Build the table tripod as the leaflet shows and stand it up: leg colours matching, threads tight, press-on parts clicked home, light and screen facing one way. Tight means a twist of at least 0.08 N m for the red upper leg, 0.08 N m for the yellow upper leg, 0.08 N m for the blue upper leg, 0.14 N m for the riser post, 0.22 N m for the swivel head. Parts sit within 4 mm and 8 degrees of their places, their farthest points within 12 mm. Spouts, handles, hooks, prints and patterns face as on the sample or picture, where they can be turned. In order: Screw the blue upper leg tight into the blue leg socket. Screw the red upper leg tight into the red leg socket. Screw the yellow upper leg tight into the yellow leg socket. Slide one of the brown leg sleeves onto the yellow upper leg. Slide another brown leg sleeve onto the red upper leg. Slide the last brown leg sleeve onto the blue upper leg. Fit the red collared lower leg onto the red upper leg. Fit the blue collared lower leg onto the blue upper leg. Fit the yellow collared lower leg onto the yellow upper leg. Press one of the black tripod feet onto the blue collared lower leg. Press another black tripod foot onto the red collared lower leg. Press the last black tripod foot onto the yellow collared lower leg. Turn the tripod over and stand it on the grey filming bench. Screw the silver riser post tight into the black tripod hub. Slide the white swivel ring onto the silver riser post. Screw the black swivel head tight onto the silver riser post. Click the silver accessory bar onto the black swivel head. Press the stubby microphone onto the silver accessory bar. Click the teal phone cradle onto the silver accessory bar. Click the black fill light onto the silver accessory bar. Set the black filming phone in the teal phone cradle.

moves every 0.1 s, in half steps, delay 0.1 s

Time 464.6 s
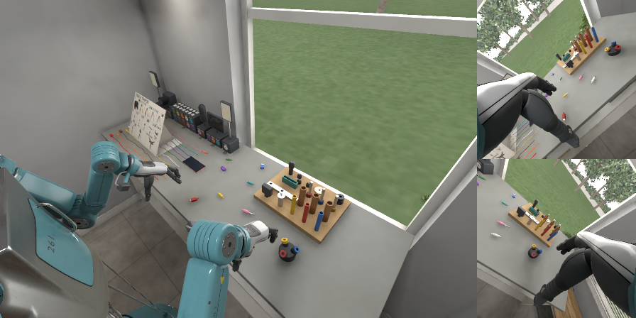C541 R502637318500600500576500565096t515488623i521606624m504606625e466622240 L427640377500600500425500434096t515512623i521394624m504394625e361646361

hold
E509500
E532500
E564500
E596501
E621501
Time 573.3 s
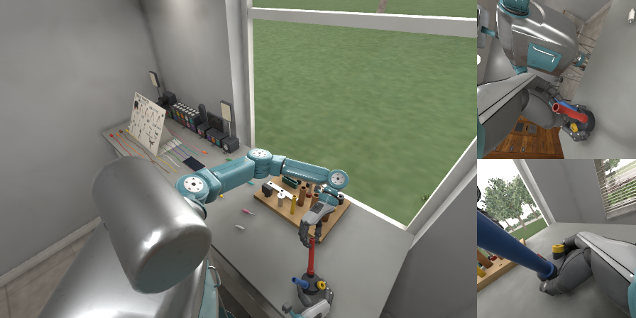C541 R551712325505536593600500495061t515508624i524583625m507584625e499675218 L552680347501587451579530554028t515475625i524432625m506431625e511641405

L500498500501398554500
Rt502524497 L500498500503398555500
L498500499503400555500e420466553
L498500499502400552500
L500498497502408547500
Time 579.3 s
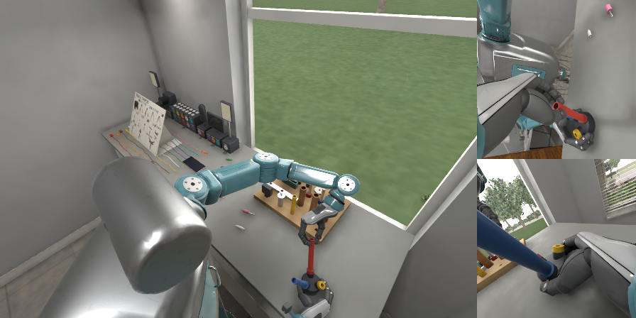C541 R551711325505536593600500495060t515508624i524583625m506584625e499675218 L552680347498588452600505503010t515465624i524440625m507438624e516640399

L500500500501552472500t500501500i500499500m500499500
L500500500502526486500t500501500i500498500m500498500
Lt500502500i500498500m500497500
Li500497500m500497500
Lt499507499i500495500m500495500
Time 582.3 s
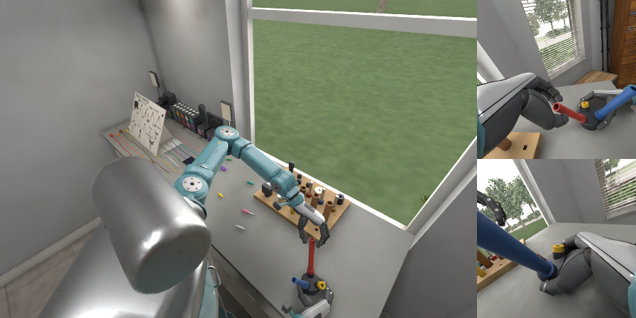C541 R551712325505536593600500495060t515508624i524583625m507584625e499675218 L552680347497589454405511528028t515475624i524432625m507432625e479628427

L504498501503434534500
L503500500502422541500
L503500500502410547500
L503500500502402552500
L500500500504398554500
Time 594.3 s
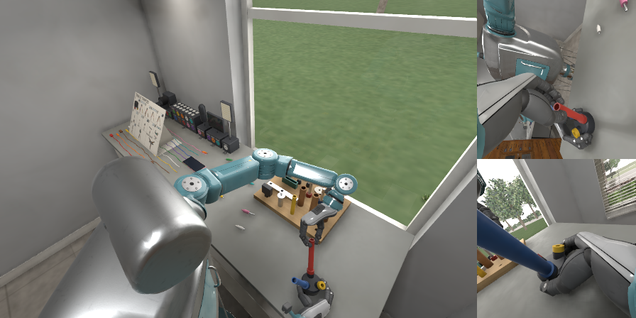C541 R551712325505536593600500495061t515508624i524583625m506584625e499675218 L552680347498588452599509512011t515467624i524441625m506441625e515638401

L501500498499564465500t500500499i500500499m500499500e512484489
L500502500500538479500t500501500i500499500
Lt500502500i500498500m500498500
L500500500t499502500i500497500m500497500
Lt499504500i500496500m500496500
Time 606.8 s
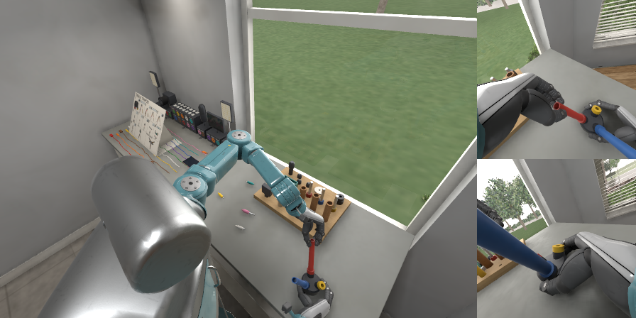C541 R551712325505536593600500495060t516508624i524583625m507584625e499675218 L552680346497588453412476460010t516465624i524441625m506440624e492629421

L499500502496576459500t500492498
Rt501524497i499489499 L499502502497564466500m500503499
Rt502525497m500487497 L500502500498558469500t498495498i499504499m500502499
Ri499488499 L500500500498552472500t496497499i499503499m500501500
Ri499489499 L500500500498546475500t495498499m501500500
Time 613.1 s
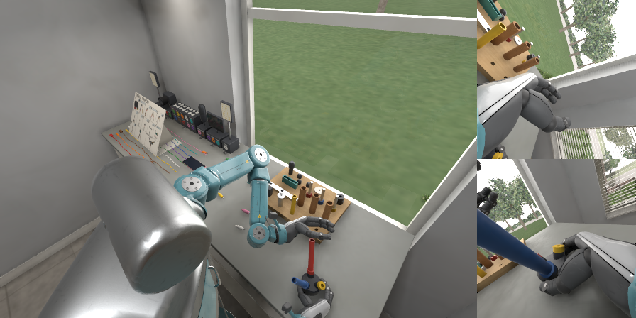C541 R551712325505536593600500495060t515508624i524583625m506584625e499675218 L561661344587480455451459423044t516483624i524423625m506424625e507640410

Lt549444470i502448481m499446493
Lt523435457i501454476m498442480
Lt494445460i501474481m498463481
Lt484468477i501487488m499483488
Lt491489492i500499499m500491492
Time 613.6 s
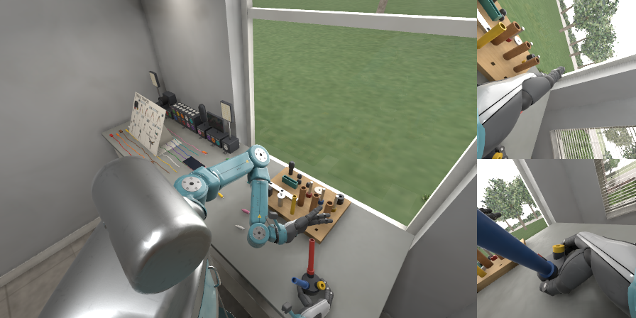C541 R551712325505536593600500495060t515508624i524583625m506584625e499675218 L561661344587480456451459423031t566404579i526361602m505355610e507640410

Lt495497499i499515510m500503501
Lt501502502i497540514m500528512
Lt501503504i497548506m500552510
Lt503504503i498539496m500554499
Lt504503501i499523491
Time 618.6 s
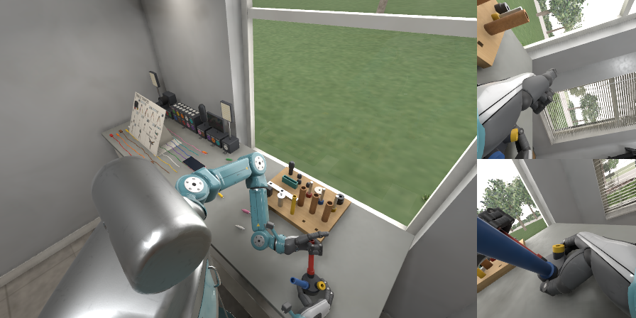C541 R551711325506536593600499494060t514508624i524583625m507584625e499675218 L557675331548460422412476459000t555400578i523454558m505455555e504647410

L493500499501514493500
hold
Rt502520498i500492500m499490498
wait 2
Ri499492500 Li500498497m500498497
Lt504501501i500499510m500500512
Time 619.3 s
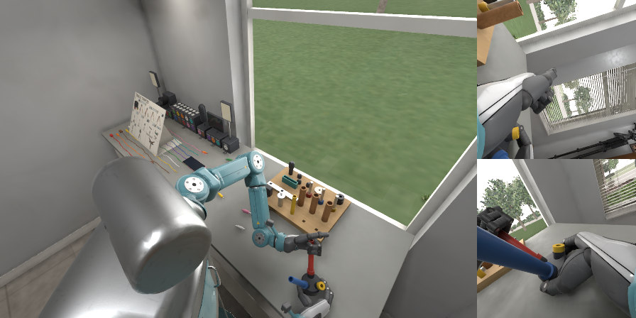C541 R551711325506536593600499494060t515508624i525583625m507584625e499675218 L555675331540459418408479466000t555400578i523454558m505455555e502646411

Lt505502501i499491529m500490536
Lt505502501i500485533m500483541
L500500500t507503501i499481526m500481530
Li500487512m500487513
Li500493504m500492505
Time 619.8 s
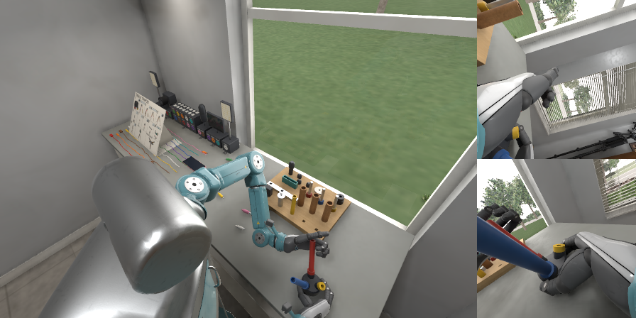C541 R551712325505536593600500495060t515508624i524583625m506584625e499675218 L555675331539459418408480466000t561403579i522442591m505442596e502646411

Li500498501
hold
hold
hold
L497500503
L495498506
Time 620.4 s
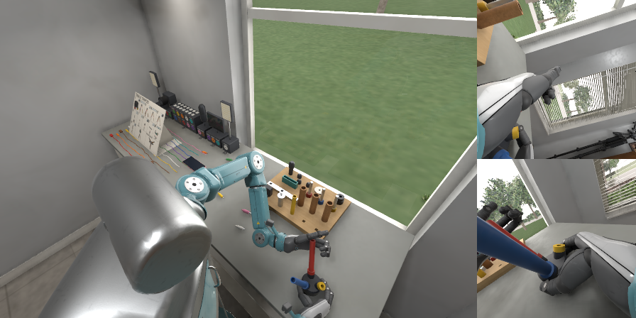C541 R551712325505536593600500495060t515508624i524583625m506584625e499675218 L555675331539458418408480466000t565404580i522435595m505434600e502646411

L488494511
L488482516
L492468525
L494454529e459472536
L497444531e449470538
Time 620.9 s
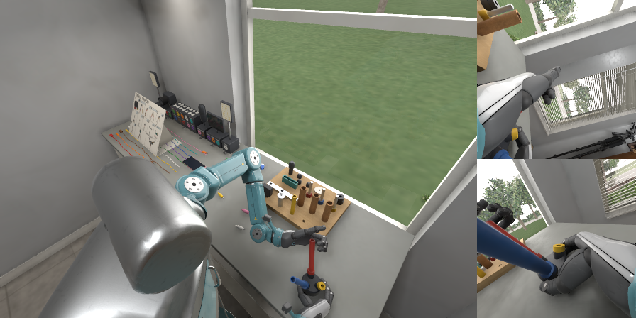C541 R551712325505536593600500495060t515508624i524583625m506584625e499675218 L553671335539458418408480466000t565404580i522435595m505434600e498643415

L501446530
L502460523
L501476511
L499490504
L500498503
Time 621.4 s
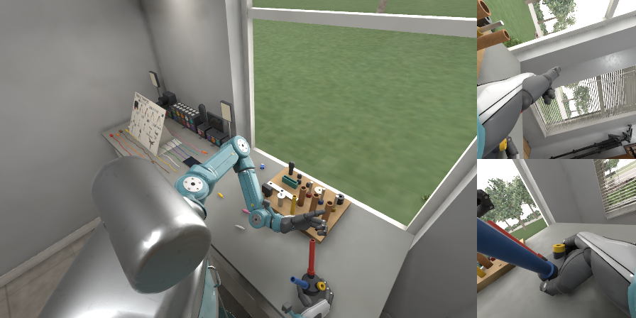C541 R551712325505536593600500495060t515508624i524583625m506584625e499675218 L553660341539459418408480466000t565404580i522435595m505434600e488636422

hold
hold
Lt501502501i500500502
Lt510518512i500495515m500497505
Lt508549531i500480528m500486516
Lt483577541i501465524m501475520
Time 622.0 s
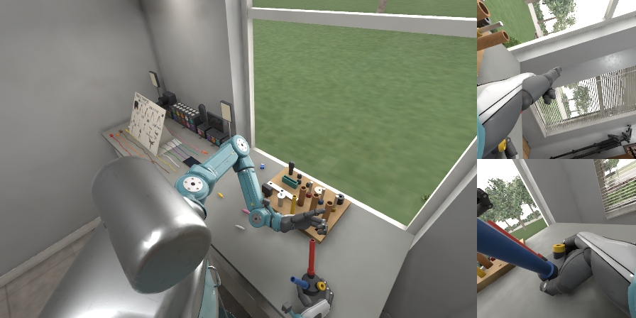C541 R551712325505536593600500495060t515508624i524583625m506584625e499675218 L553659341539458418408480466000t567409583i522434601m505433602e488636423

Lt448587532i502469512m501468517
Lt448559515m501477508
Lt466535500i501493499m501485503
Li500497499
Lt492507498
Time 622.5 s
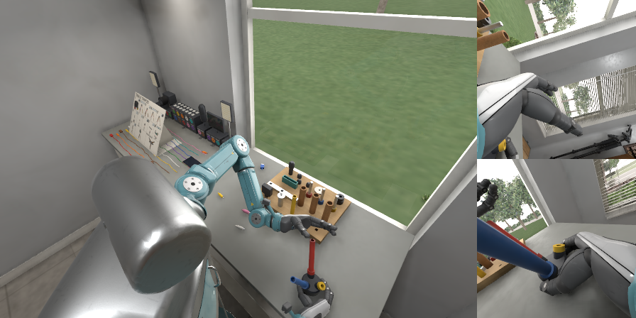C541 R551712325505536593600500495060t515508624i524583625m506584625e499675218 L553659341539458418408480466094t523506625i524396625m506397625e488636423

hold
R500500500500498500500 L500494500t496495501i500505501m500506500
R500500503500494500500 L500484500t498489501i500511501m500511500
R502500504500490500500 L502472504t499488501i500512500m500512500
R502500504500486500500 L505462510499498502500t500488500i500508499m500512500
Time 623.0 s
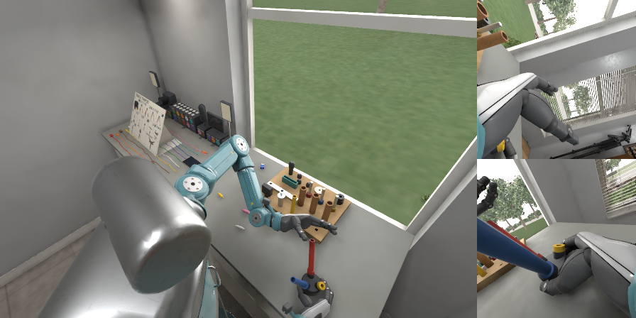C541 R551712325503536593600500497060t515508624i524583625m506584625e499675218 L553658341539458418408480466091t515507624i524401626m506400625e487636423

R502500504500486500500t501511500i500495500m500494500 L510458522496492505500t500489500i500508499m500512500
R502500504500488500500t500501500i500499500m500499500 L516462537496486507500t500488500i500511500m500512500
R502500504500490500500t500499500i500501500m500501500 L524474555495478509500t500488500i500512500m500512500
Rt500499500i500502500m500501500 L530492573492472512500t500489500i500512500m500512500
R500500500500498500500t500499500i500502500m500502500 L536508587493466515500t500490500i500512500m500510500
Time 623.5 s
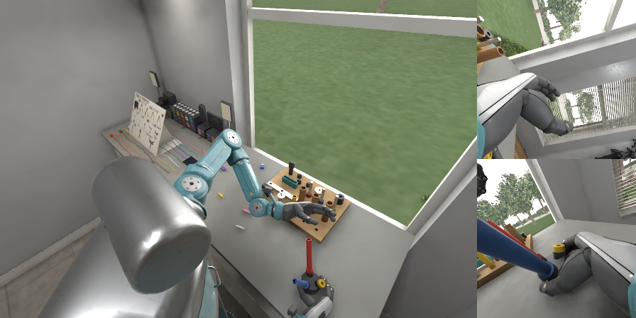C541 R551712327492536593600500508063t515507624i524584625m506585625e501674218 L557648350550458424413474458055t515488625i524418625m506419625e480631427

Rt500498500i500503500m500503500 L541520593491462516500t500492500i500505500m500505500
Rt500493500i500508500m500508500 L538524596490462518500t500497500i500504500m500503500
R500500500500504500500t500490500i500511500m500511500 L533526600490462518500t500501500i500501500m500501500
R498500499500510500500t500492500 L525526603491460516500t500497499i500503499m500503499
R496500499500520500500m500504500 L516524604490460515500t500499500i500501500m500501500
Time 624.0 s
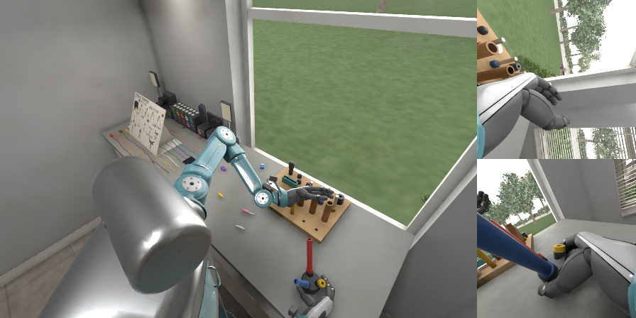C541 R551712327492536593600500509074t515502624i524591626m507591625e501674218 L567653373575462445433460437035t515478625i524428625m506429625e474629428

R494502500500532500500 L511524604490460515500t500496500i500501500m500502500
R492500501500546500500 L505522607490460515500t501492498i500504499m500504499
R489500501500556500500 L497522608491460516500t500499500i500500501m500499500
R489502501500566500500e458548561 L492520607490458515500t500502500i500499500
R489500501500570500500e452546583 L486518605490458515500
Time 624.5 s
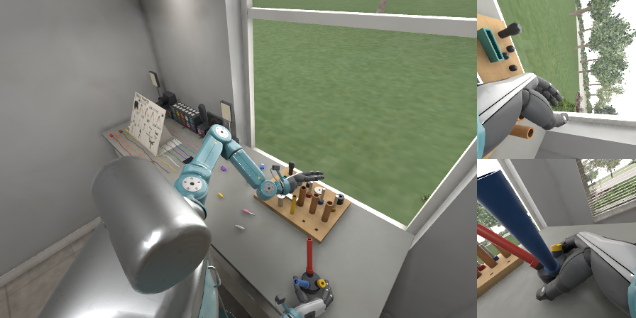C541 R551712326524536590597500474086t515496624i524597625m507597625e496680222 L571660406595472484470445422026t516473623i524432625m506432624e470627429

R489500504500568500500e450538597 L481516605490458515500
R490500505500560500500e456526597 L474514604488458514500
R493500505500550500500e467512585 L468512602488456514500
R496500502500536500500 L462508599487454515500
R497500500500522500500 L455506596485454514500
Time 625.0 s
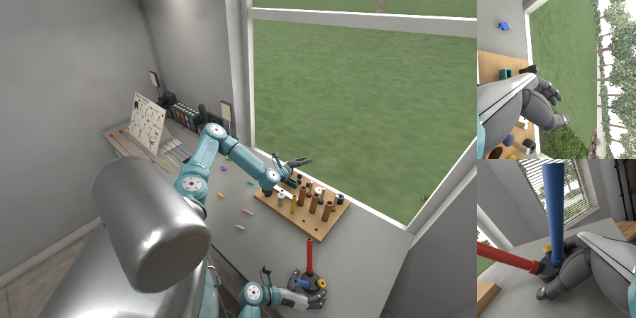C541 R550712326566536566570500429086t515496624i524597625m507597625e485688245 L566665433597484520505436423032t515476624i524430625m506430625e466625430

R499500502500512500500e494498516 L447504592484452515500e486502501
L443500588481448516500
L441496578477444514500
R500500500 L435494563471442515500
L438490541466440515500
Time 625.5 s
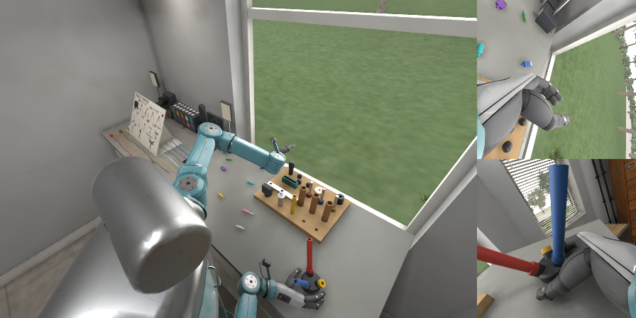C541 R550712326575536555559500419086t515496624i524597625m507597625e483688251 L549666462575505566549429450032t515476624i524430625m506429625e463625430

L446486514459440517500
L462484483452444516500
L477484454446448514500
L492484430443456514500
L506486413444466513500
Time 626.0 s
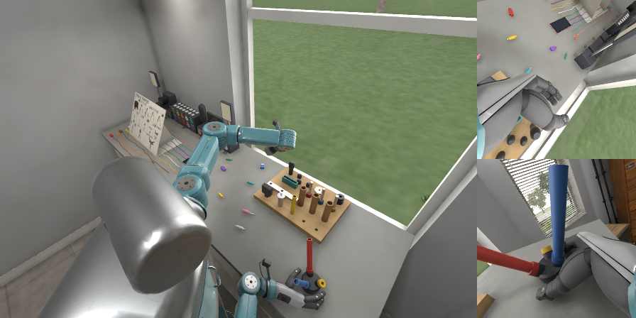C541 R550712326575536555559500419086t515496624i524597625m507597625e483688251 L535664463530546583571431512032t515476624i524430625m506429625e471623429

Re499500502 L517488404447476510500e556476485
L524488402451484508500e547466485
Re497498500 L525484403455488506500e544464483
L527486402454492508500e544472483
Re500504500 L529484396454494508500e542476478
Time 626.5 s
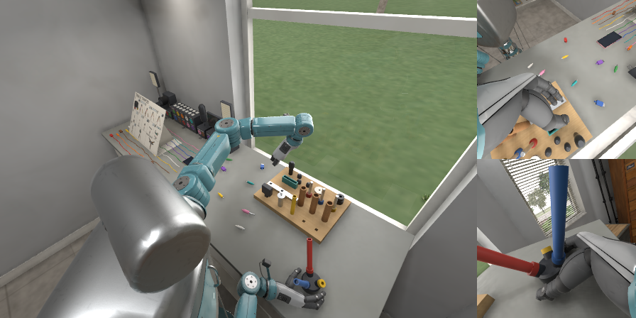C541 R550711326575536555559500419086t515496624i524597625m507597625e482687251 L538662437509582556570454556032t515477624i524430625m506429625e485617425

L529482393452498506500e538478477
L528484397452500506500e537484479
L526494406458500506500e535494480
L521510418464502506500e530502484
L515530436470502504500
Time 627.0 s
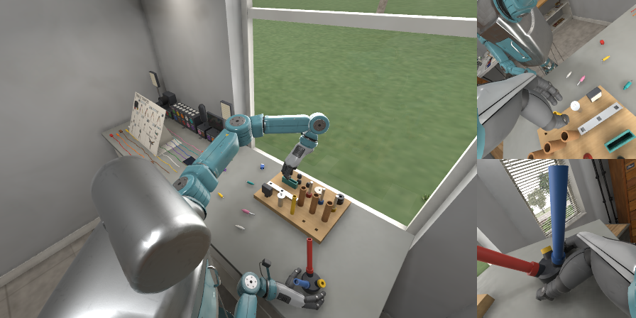C541 R550712326575536555559500419086t515496624i524597625m507597625e482688251 L545659409502598517570486570032t515477624i524430625m506429625e495612419

L512546455477500502500
L507554474486500501500
L503554487
L502544494
L501530498
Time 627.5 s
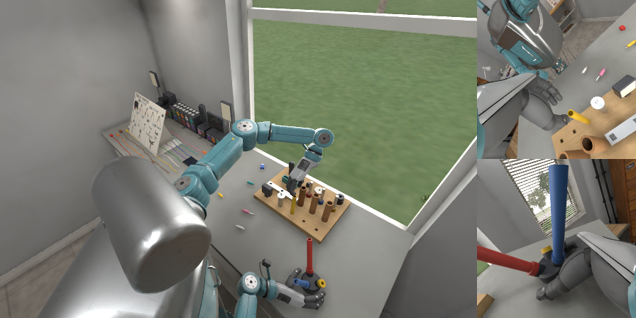C541 R550712326575536555559500419086t515496624i524597625m507597625e482688251 L547669397500600500571500570032t515477624i524430625m506429625e499617418

L500514500
hold
hold
L499506502
L499514502
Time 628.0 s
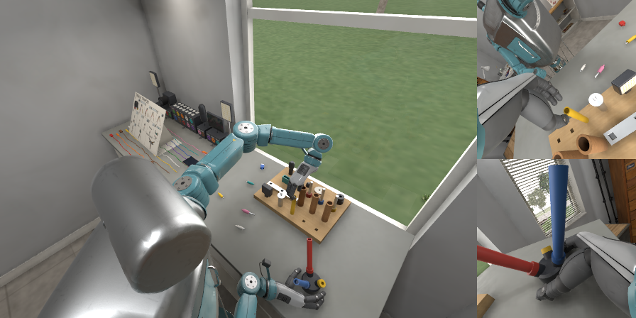C541 R550712326575536555559500419086t515496624i524597625m507597625e482688251 L547674397500600500571500570032t515477624i524430625m506429625e499618417

L497524503
L497532503
L499532502
L500528500t500498500i500501500m500502500
L500518500t500496500i500503500m500504500
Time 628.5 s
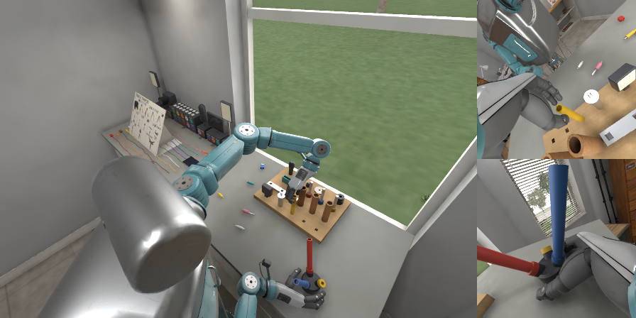C541 R550712326575536555559500419086t515496624i524597625m507597625e482688251 L547681397500600500571500570032t515476624i524430625m506429625e499620418

L500508500m500505500
L500502500t500497500i500503500m500505500
Lt500497500i500503500m500505500
Lt500497500i500503500m500505500
Lt500497500i500503500m500505500
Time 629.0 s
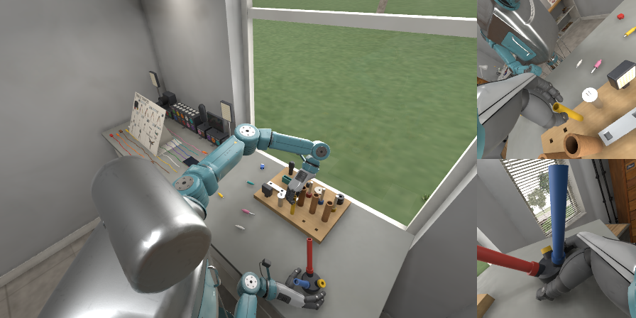C541 R550712326575536555559500419086t515496624i524597625m507597625e482688251 L547683397500600500571500570021t516471624i524434625m506437625e500621417

Lt500497500i500503500m500505500
Lt499497500i500503500m500505500
L500498500t499501500i500503500m501500500
L500494500i500503500m500499499e500492500
L500484500i500504500e500486500
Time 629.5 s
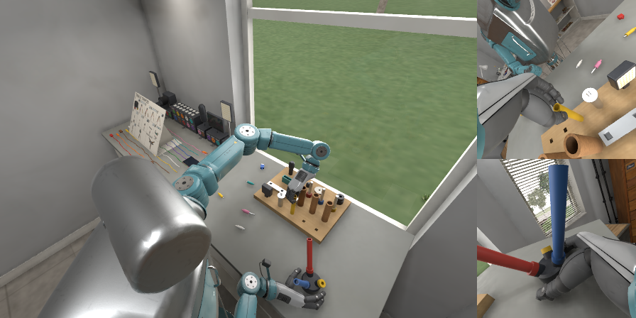C541 R550712326575536555559500419086t515496624i524597625m507597625e482688251 L547683397500600500571500570016t515470624i524439625m507441626e500621417

L500472500
L500466500i500504500
L500466500i500504500
L500470500i500504500m500499500
L500480500i500504500
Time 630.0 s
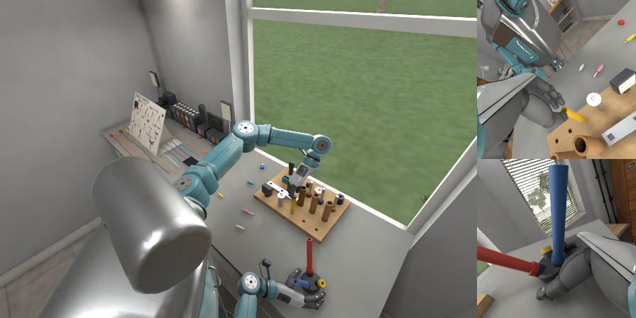C541 R550712326575536555559500419086t515496624i524597625m507597625e482688251 L547675397500600500571500570013t515471624i524444625m506440625e499618418

L500490500i500504500
Lt500497500i499500500
Lt501492498i499502499m500503499
Lt500495500i500502500m500504500
Lt500497501m500503501
